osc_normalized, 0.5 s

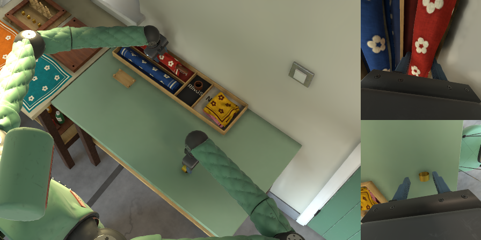R 599 -161 102, -1 0 -100, -100 0 1, 58. L 955 326 35, 28 -2 -96, 96 -5 28, 49. Base. Camera 16 -562 1809, 36 30 -88, 64 -77 0

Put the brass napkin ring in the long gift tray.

[0.000, 0.000, 0.000, 0.000, 0.000, 0.000, -0.05, -0.024, 0.000, 0.141, -0.002, 0.004, -0.001, -0.02, 0.000, 0.000, 0.000]
